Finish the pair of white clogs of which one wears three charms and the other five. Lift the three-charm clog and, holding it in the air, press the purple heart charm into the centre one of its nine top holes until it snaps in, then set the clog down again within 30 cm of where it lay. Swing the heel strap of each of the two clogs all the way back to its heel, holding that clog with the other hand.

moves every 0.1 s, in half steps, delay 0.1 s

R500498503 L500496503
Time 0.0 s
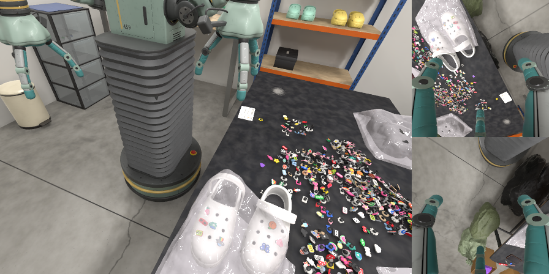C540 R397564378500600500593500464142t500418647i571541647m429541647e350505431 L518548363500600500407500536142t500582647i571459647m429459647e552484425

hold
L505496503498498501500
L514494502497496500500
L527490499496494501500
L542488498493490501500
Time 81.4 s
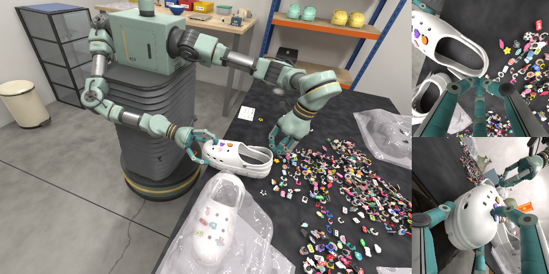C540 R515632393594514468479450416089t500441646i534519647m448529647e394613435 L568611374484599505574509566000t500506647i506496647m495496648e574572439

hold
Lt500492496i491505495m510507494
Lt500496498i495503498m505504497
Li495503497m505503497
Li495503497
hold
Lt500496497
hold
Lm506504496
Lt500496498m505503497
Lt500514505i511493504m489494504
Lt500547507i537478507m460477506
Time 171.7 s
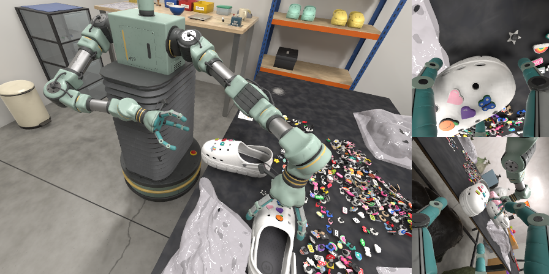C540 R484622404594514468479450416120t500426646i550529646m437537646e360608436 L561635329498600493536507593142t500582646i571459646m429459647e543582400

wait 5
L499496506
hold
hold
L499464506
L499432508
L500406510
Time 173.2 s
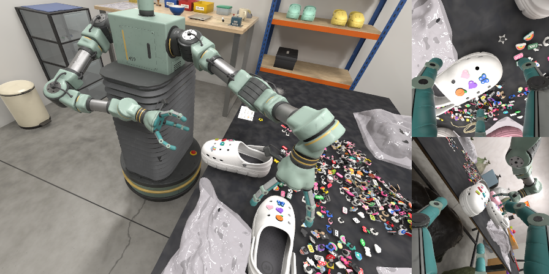C540 R484622404594514468479450416120t500426646i550529646m437537646e360608436 L560616332497600494538507592142t500582646i571459646m429459647e547576403

L448462595504520505500
L436482612505524506500
L431490619507526509500
L427492621506526511500
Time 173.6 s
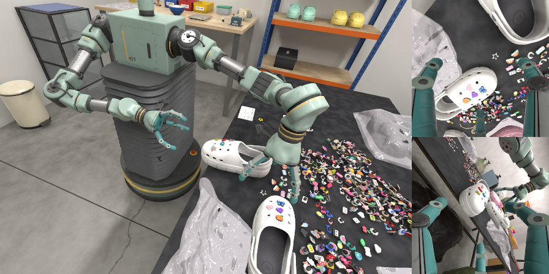C540 R484622404594514468479450416120t500426646i550529646m437537646e360608436 L551612348494600495548507587142t500582646i571459646m429459647e562574417

L428492618506526511500
L428492618506526511500
L428492618507526509500
L429492617507526509500e526402566
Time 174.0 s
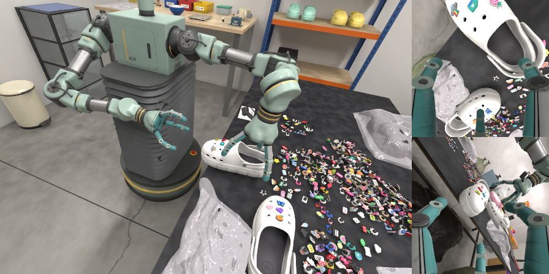C540 R484622404594514468479450416120t500426646i550529646m437537646e360608436 L539611366489599499560507580142t500582646i571459646m429459647e571560432

L429492617506526511500e518414562
L428492615506526511500e513432556
L434492610505524509500e508444549
L452494581503518508500e505468532
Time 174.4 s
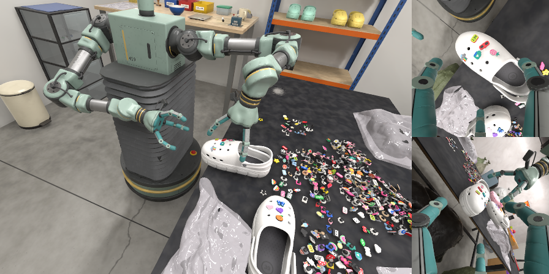C540 R484622404594514468479450416120t500426646i550529646m437537646e360608436 L529610383486599503569508572142t500582646i571459646m429459647e573549440

hold
hold
hold
hold
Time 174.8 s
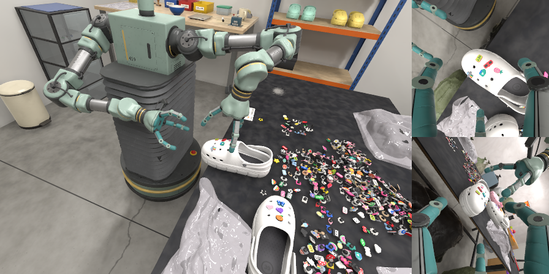C540 R484622404594514468479450416120t500426646i550529646m437537646e360608436 L524610390484599505573508567142t500582646i571459646m429459647e574544445

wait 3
L498498501
L499498498
hold
L500498500
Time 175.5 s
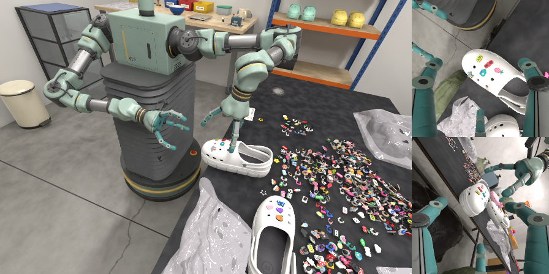C540 R484622404594514468479450416120t500426646i550529646m437537646e360608436 L524610390483598505573509567142t500582646i571459646m429459647e574545445

hold
hold
L494528505
L488560504
L482584506
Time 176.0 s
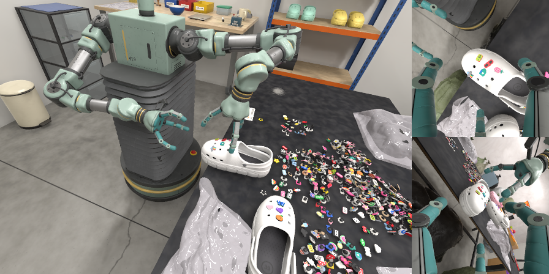C540 R484622404594514468479450416120t500426646i550529646m437537646e360608436 L524611390483598505573509567142t500582646i571459646m429459647e574545444

L485586507
L485580507
L486572508
L488560507
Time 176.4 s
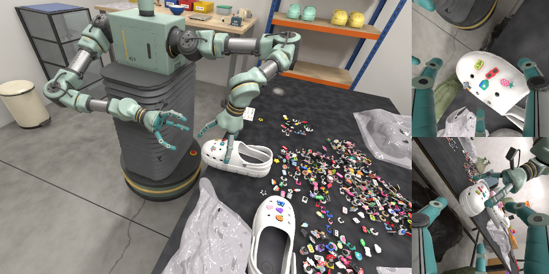C540 R484622404594514468479450416120t500426646i550529646m437537646e360608436 L522626391483598506573509567142t500582646i571459646m429459647e574551440

L489548506
L495530504
hold
hold
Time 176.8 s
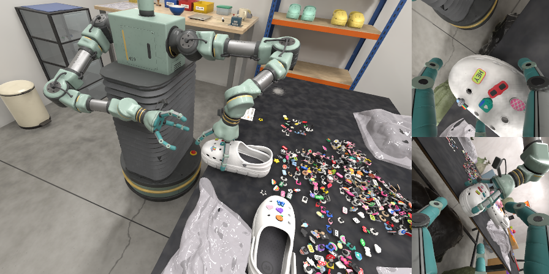C540 R484622404594514468479450416120t500426646i550529646m437537646e360608436 L520634391483598506573509567142t500582646i571459646m429459647e573553439

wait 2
Lt500494500i495503500m504503500
hold
Lt500495500m504502500
Lt500496500i496502500m504502500
Li496502500m504502500
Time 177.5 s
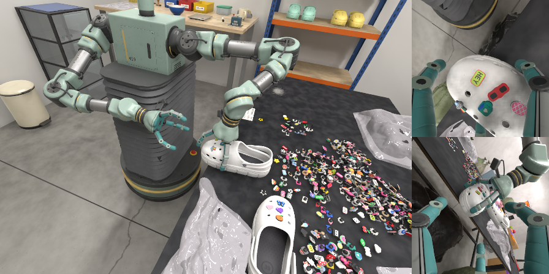C540 R484622404594514468479450416120t500426646i550529646m437537646e360608436 L520635391483598505573509567135t500575647i565462647m434462647e573553438

Li496502500m504502500
Lt500498500i496502500m503502500
Lt500497500i496502500m503502500
Lt500497500i496502500m503502500
Lt500499500i496502500m503502500
Lt500502500i496502500m503502500
Li496503500m499499500
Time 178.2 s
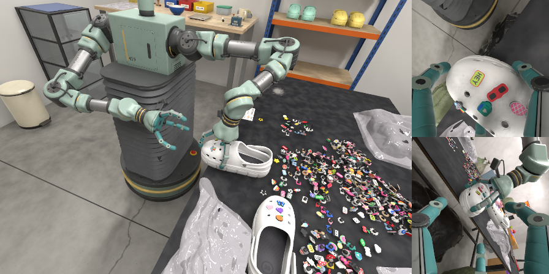C540 R484622404594514468479450416120t500426646i550529646m437537646e360608436 L520635391483598505573509567122t500571647i557467647m440466647e573553439

Li496503500
Lt500492501i492505501m508504501
Lt500477502i476514500m526515501
Lt500465500i461522495m542524496
Lt500463498i457525491m544526493
